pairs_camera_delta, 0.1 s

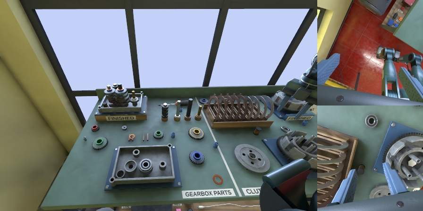R 522 25 539, -2 79 61, 55 52 -65, 49. L -445 138 183, 0 79 61, 94 -21 27, 110. Base. Head -20 38. Camera 491, 0 -79 -61

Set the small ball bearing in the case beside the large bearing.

R: position x=+43 y=-1 z=+16 rotation rx=-0.1 ry=+7.6 rz=+5.8 | L: position x=+0 y=+0 z=+0 | base forward=+0 left=+0 turn_left=+0.0
